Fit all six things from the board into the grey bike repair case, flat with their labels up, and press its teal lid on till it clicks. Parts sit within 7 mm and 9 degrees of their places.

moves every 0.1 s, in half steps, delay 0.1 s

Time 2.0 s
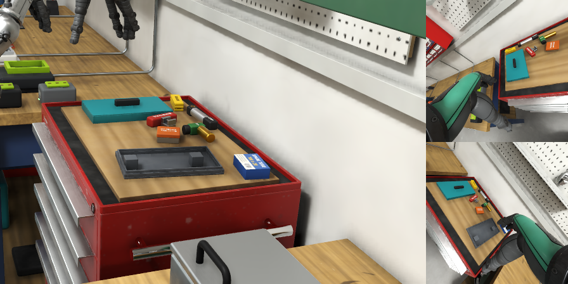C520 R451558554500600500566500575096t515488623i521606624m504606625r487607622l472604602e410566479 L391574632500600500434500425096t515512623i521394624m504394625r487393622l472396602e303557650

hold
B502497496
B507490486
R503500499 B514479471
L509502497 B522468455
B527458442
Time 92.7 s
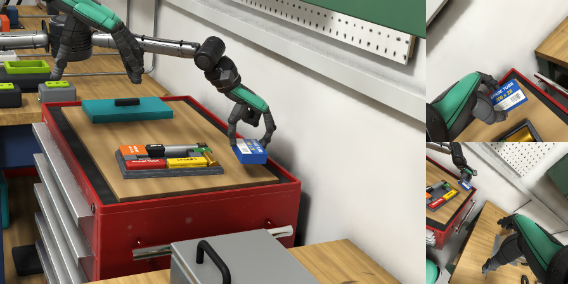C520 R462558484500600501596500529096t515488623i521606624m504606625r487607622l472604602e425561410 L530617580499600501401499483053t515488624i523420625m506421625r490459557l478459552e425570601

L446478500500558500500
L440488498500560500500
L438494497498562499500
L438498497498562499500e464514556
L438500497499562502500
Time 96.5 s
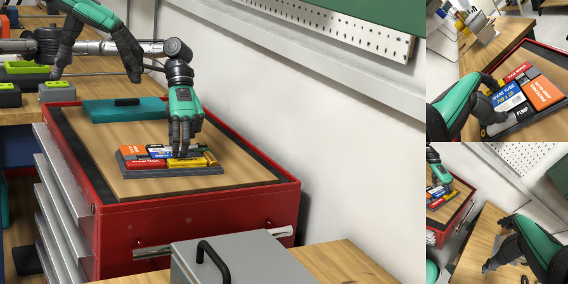C520 R462558484500600500596500529096t515488623i521606624m504606625r487607622l472604602e425561410 L489624578498600501472499596057t515491624i524418625m506420625r490458556l478458551e408582629

Li500494500m500491501r500501503l500501503
L500498500i500498500r500501506l501501506
L500490500m500494500r500500504l501500504
L508484496496500499500i500501500r500500504
L520480490491498495500m500501500r500500502l500500502
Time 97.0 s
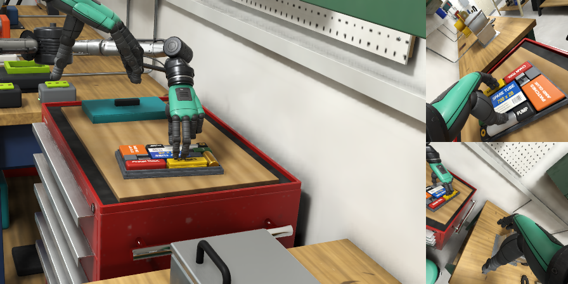C520 R462558484500600500596500529096t515488623i521606624m504606625r487607622l472604602e425561410 L489623578498600501472499596068t515494624i524412625m506410625r490459563l478460557e408582629

L528488486489496495500m500504500r500500502
L526498485r500500502
L518506489
L511510493r500501501l501501501
L503512499
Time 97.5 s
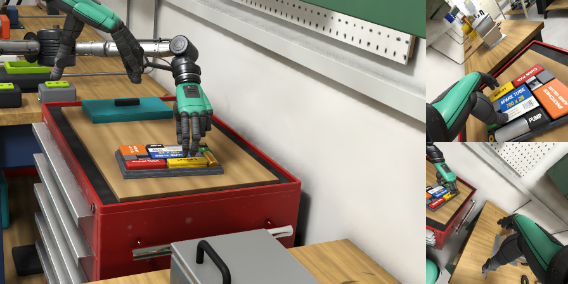C520 R462558484500600500596500529096t515488623i521606624m504606625r487607622l472604602e425561410 L495621575501600495471505596067t515494624i524412625m506412625r490459566l478460559e411582626

L500512500
L497508501
hold
L498498499
L500494500t501500500
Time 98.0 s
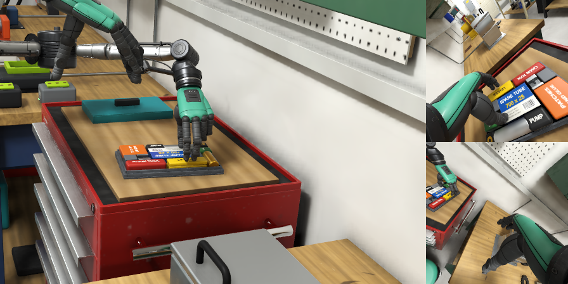C520 R462558484500600500596500529096t515488623i521606624m504606625r487607622l472604602e425561410 L495623575501600495471505596067t514494624i524412625m506412625r490460566l479461559e411583625

L500488500
L500482500
L500484500
hold
hold
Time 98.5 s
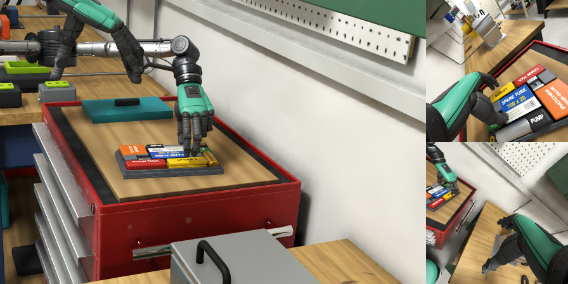C520 R462558484500600500596500529096t515488623i521606624m504606625r487607622l472604602e425561410 L495621575501600495471505596067t515494624i524412625m506412625r490460566l479461559e411582625

hold
L496488505t500497500i500503500m500503500e496488505
L491476514t500491500i500508500m500508500
L479470540t500488500i500512500m500512500
L468476563502498501500t500488500i500512500m500512500
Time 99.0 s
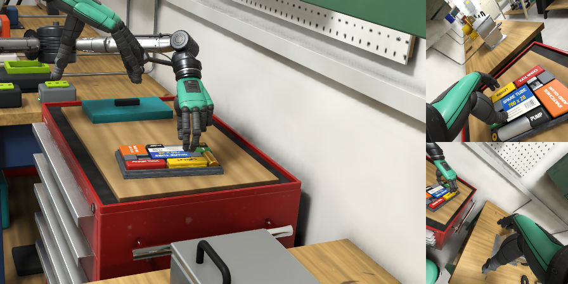C520 R462558484500600500596500529096t515488623i521606624m504606625r487607622l472604602e425561410 L494617577501600496471505596056t515489624i524418625m506417625r490460566l479461559e411580626

L453484590502496501500t500490500i500512500m500512500
L446494605502494501500t500491500i500505500m500507500e436496557
L441500616t500496500i500505500m500505500e430496556
L441500616501496503500t500497500i500504500m500503500
L441498614501496503500i500502500
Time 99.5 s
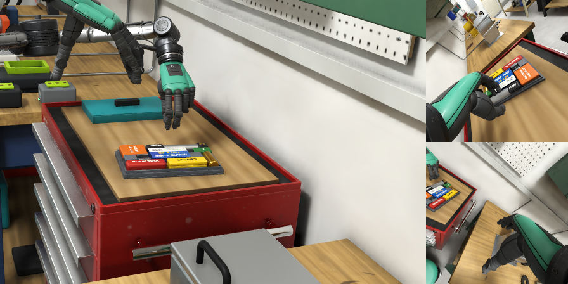C520 R462558484500600500596500529096t515488623i521606624m504606625r487607622l472604602e425561410 L482615601501600497468503595029t515475624i524431625m506431625r490460566l479461559e397580638

L441500614503494503500t501488497i499506498m500506498r500499498l500500499
L441500614t500499500i500501500m500501500r500500499l500500501
L441498616502496501500t500492498i500505499m500504499r500500498l500500499e442492524
L441500616502496501500t499504501i501498501m500498501r500500501l500500501e450492520
L443498616504494501500e455492515
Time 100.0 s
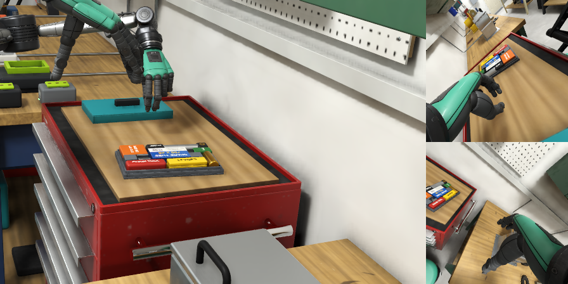C520 R462558484500600500596500529096t515488623i521606624m504606625r487607622l472604602e425561410 L468615630501600498464502593017t515468623i523436625m506436625r490460565l479461559e381580647

L444500612e465494510
L444498610502496501500
L449500597501496503500
L455502582503496503500
L469500559
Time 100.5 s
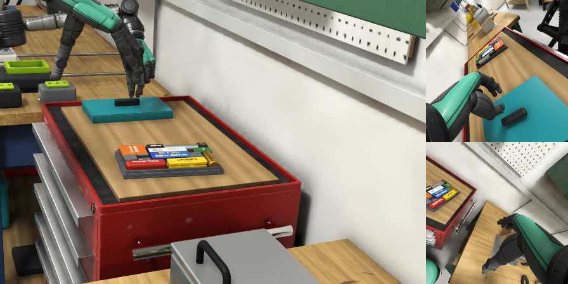C520 R462558484500600500596500529096t515488623i521606624m504606625r487607622l472604602e425561410 L454615656500600499460500592023t515472624i524434625m506434625r490460566l479461560e372578649

L481498542502498501500
L491500522
hold
hold
hold
hold
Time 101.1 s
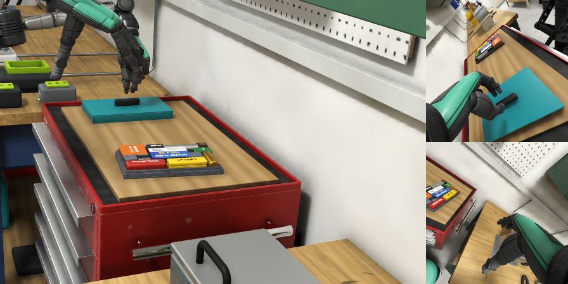C520 R462558484500600500596500529096t515488623i521606624m504606625r487607622l472604602e425561410 L450615664499600500459499591023t515472624i524434625m506434625r490460566l479461560e372578649

hold
L499510497
L499522497
L498534499
L498538499
L498534499
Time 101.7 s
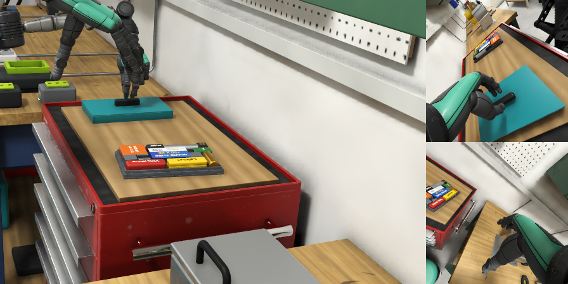C520 R462558484500600500596500529096t515488623i521606624m504606625r487607622l472604602e425561410 L450620664499600501459499591023t515472624i524434625m506434625r490460566l479461560e371579650

L500524500
L500512500
hold
L500500500
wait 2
L500500500t500496500i500505500m500505500
L500502500
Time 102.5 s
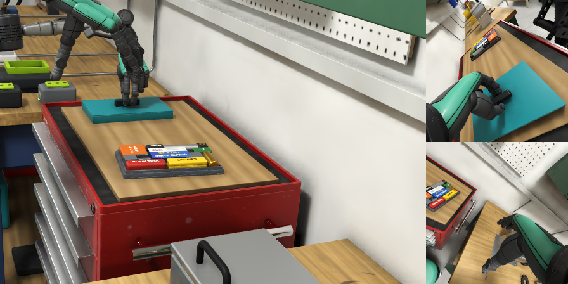C520 R462558484500600500596500529096t515488623i521606624m504606625r487607622l472604602e425561410 L450624664499600500459499591023t515472624i524434625m506434625r490460566l479461560e370581650

Lt500496500i500505500m500505500
Lt500497500i500505500m500505500
Lt500497500i500505500m500505500
Lt500501500i500501500m500501500
Lt501491497i499504498m500503498r500500499l500500499
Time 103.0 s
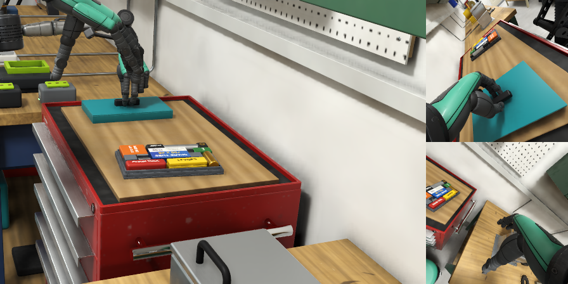C520 R462558484500600500596500529096t515488623i521606624m504606625r487607622l472604602e425561410 L450625664499600500459499591013t515469624i524440626m506440626r490460566l479461560e371581650

Lt502482494i498507497m500506496r500500497l501500497
Lt503477492i498510496m500509495
L500496500r500500497l501499497
L500490500i498511496m499510495r500500497l501500497
L501480498t502479492
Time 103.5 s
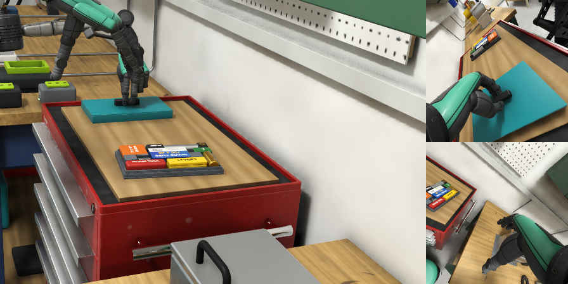C520 R462558484500600500596500529096t515488623i521606624m504606625r487607622l472604602e425561410 L450625664499600500459499591011t515467624i524441625m507441625r490460563l479461557e371581650

L501466498r500500497l500500498
L502452492
L508442482m500510496r500499497l500500498e502478501
L518446455500502500500
L532460426500504500500r500499498l500499498
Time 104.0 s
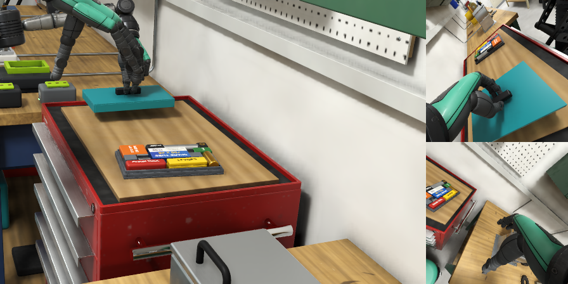C520 R462558484500600500596500529096t515488623i521606624m504606625r487607622l472604602e425561410 L451615662499600501459499591010t515467624i524441625m506441625r490459559l479461553e371578650

L545476397498506499500
L552490382
L554496374500504500500r499499499l500499499
L556498373500506500500e540500487
L556498373e547498483
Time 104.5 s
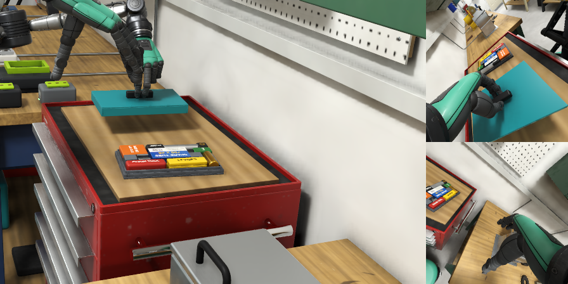C520 R462558484500600500596500529096t515488623i521606624m504606625r487607622l472604602e425561410 L463610635499600501463499593010t515466624i524441625m507441625r490458557l478459551e375578649

L554498374498504499500e555502479
L554500374498506499500e558504474
L554500374498506499500e566500468
L556498375501506498500e568496463
L556498375501504498500e573496456
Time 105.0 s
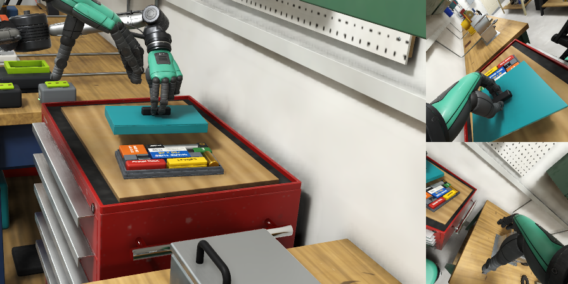C520 R462558484500600500596500529096t515488623i521606624m504606625r487607622l472604602e425561410 L477610603499600500467499595010t515466624i524441625m507441625r490458556l478459551e390578643

L552506382501504498500e567502452
L545512397498504499500e559504453
L533516420498504499500e546504460
L522518448
L513510473
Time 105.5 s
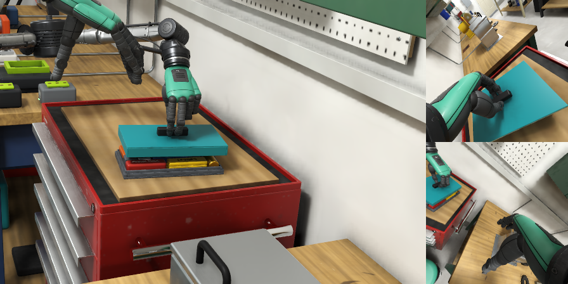C520 R462558484500600500596500529096t515488623i521606624m504606625r487607622l472604602e425561410 L488613578499600500471499596010t515466624i524441625m507441625r490458556l478459551e406578632

L506508487
hold
hold
L498498499
hold
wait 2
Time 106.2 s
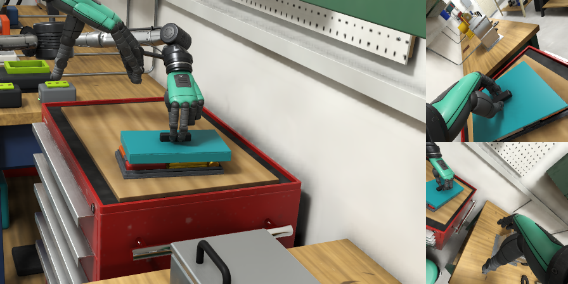C520 R462558484500600500596500529096t515488623i521606624m504606625r487607622l472604602e425561410 L489615575499600500471500596010t515466624i524441625m507441625r490458556l478459551e408579629

L492502506
L484506510499500497500
L482512511
L485516508
L492518504498498499500
L496520501
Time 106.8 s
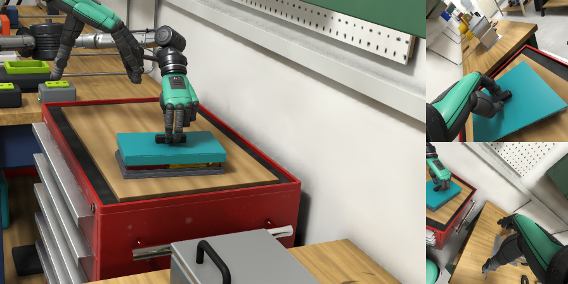C520 R462558484500600500596500529096t515488623i521606624m504606625r487607622l472604602e425561410 L486617577501600499471501596010t515466624i524441625m507441625r490458556l478459551e405580632

L500518500500500500500
L500514500
L500508500
hold
hold
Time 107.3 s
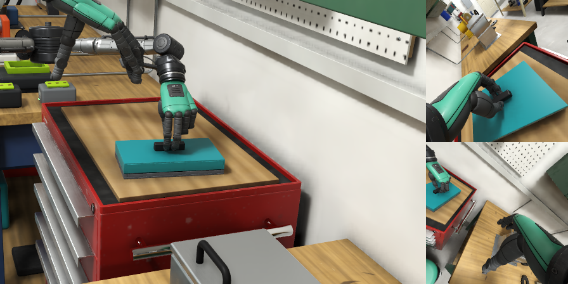C520 R462558484500600500596500529096t515488623i521606624m504606625r487607622l472604602e425561410 L486621577501600499470501596010t515466624i524441625m507441625r490458556l478459551e404582633

L500506500
L500512500i498510497m499511495r500499499l500499500
L500516500
L500522500
L500528500
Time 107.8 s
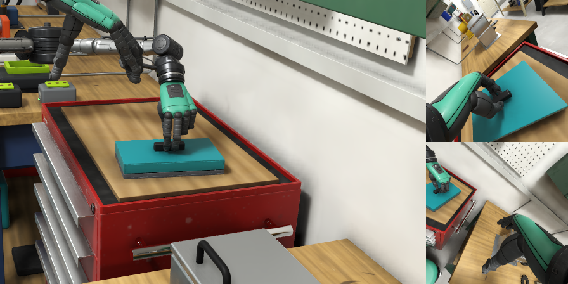C520 R462558484500600500596500529096t515488623i521606624m504606625r487607622l472604602e425561410 L486622577502600499470502596010t515466624i523441625m507441625r490457556l478458551e404583633

L499532502
L499532502i498511496m499510496
hold
hold
L501522503
L501510503
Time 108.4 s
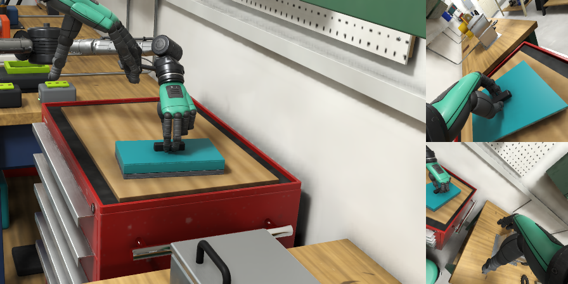C520 R462558484500600501596500529096t515488623i521606624m504606625r487607622l472604602e425561410 L486622577502600499470502595010t514467623i523442625m506441625r490457556l478458551e404583633

L501500503
L499492502e499488502
L499492502
hold
hold
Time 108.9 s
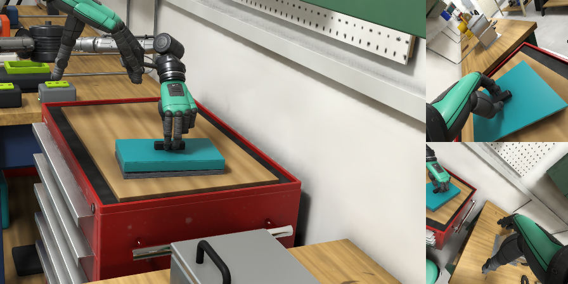C520 R463558484500600500596500529096t515488623i521606624m504606625r487607622l472604602e425561410 L486621577501600499470501596010t515467623i523441625m506441625r490457556l478458551e404582633

hold
hold
L500498500
L500496500
hold
hold
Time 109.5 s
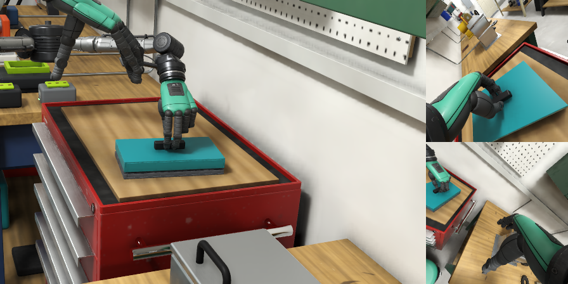C520 R462558484500600500596500529096t515488623i521606624m504606625r487607622l472604602e425561410 L486620577501600499470501596010t515467623i523441625m506441625r490457556l478458551e404582633

hold
L500504500
L500510500
L498514499
L500516500
L499520502
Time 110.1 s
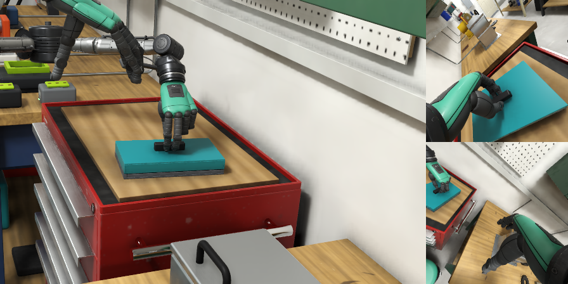C520 R462558484500600500596500529096t515488623i521606624m504606625r487607622l472604602e425561410 L486621577501600499470501596010t515467623i523441625m506441625r490457556l478458551e404582633

L499524502
L499530502
L499534502
L499536502
hold
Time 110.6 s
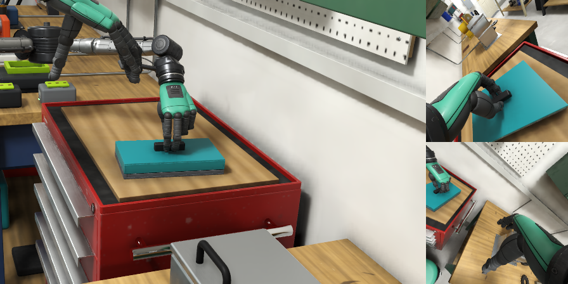C520 R462558484500600501596500529096t515488623i521606624m504606625r487607622l472604602e425561410 L486622577502600499470502595010t514467623i523442625m506442625r490457556l478458551e404583633

hold
hold
L501524503
L501514503
L501504503
L499496502
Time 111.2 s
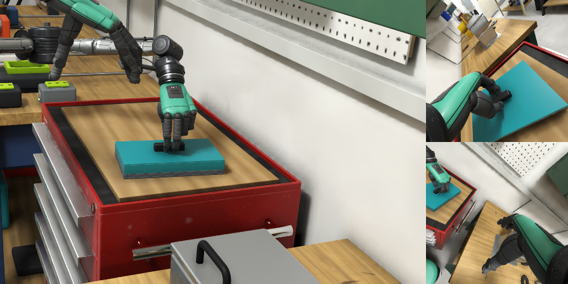C520 R462558484500600501596500529096t515488623i521606624m504606625r487607622l472604602e425561410 L486622577501600499470501596010t515467623i523442625m506441625r490457556l478458551e404583633

L499496502
hold
hold
L500496500
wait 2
L499498502t501489497i499506498m500505498
L499500502t499500500i500501500m500501500
Lt500501500i500499500m500499500
Lt500501500i500499500m500499500
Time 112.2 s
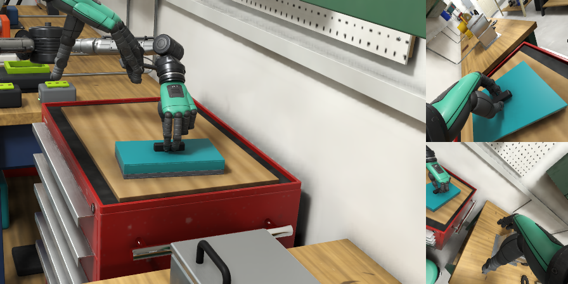C520 R462558484500600500596500529096t515488623i521606624m504606625r487607622l472604602e425561410 L486622577501600499471501596012t515468624i523440626m506440626r490457556l478458551e404583633

Lt500502500i500498500m500498500
Lt500503500i500498500m500498500
Lt500508500i500490499m500490499r500501504l501502502
Lt500513500i500486499m500486499l500501503
Lt500517501i500483500m500483500r500502507l501502505
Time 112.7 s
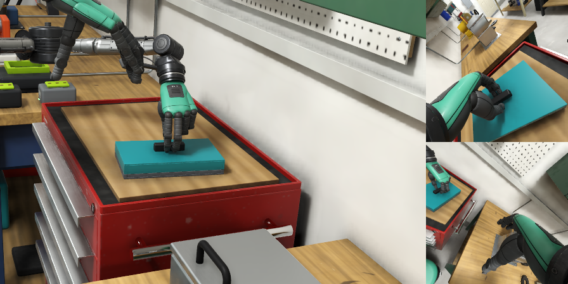C520 R462558484500600500596500529096t515488623i521606624m504606625r487607622l472604602e425561410 L486622577501600499470501596026t515474624i523433625m506433625r490458558l478459552e404583633

L501500498t500519500i500483500m500483500l500501503
Lt500519500i500483500m500483500r500499503
Lt501518500i500483500m500482500r500500502l500500502
Lt501516500i500484500m500482500r500500502
L498500499t500513499i500489500m500486500r500501503
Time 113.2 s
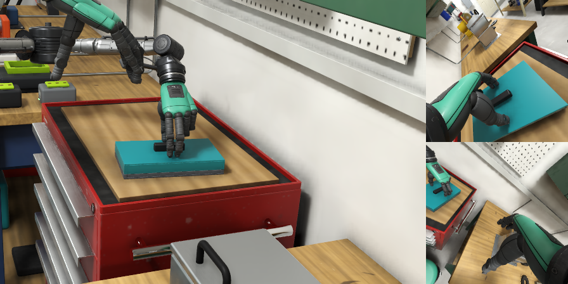C520 R462558484500600500596500529096t515488623i521606624m504606625r487607622l472604602e425561410 L486622577501600499470501596082t515503625i524405626m507405626r490459564l478460557e404583633

Li500494499r500500501l501500502
Lt500504499i500496499r500501501
L500494500
L500482500l500501501
L500464500
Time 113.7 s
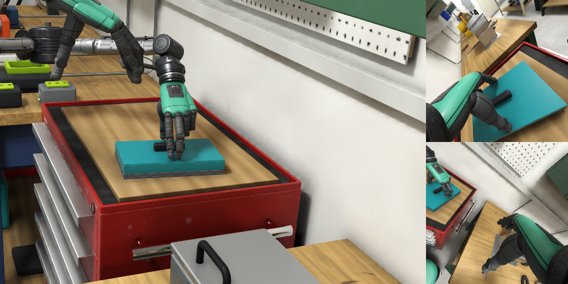C520 R462558484500600500596500529096t515488623i521606624m504606625r487607622l472604602e425561410 L486622577501600499470501596096t515512623i524396625m507394625r490460566l479460559e404583633

L498448499
L487432494e496466505
L467420485
L445416476
L425424466
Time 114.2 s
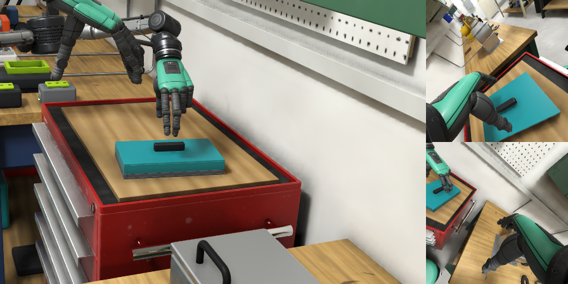C520 R463558484500600500596500529096t515488623i521606624m504606625r487607622l472604602e425561410 L482606575501600499470501596096t515513623i524395625m507394625r490460566l478461560e404577634

L417434464
L419444464
L432452470e471478518
L449466476
L469478486
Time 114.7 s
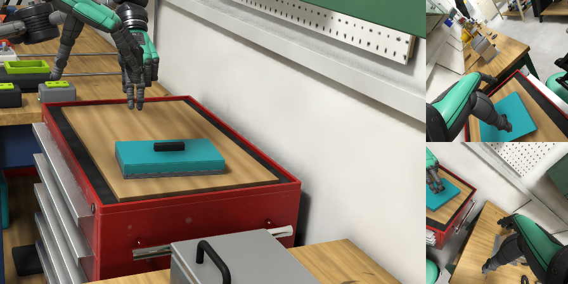C520 R462558484500600500596500529096t515488623i521606624m504606625r487607622l472604602e425561410 L463591567501600499470501595096t515513623i524395625m507394625r490460566l478461560e396571639

hold
hold
L500500500
hold
hold
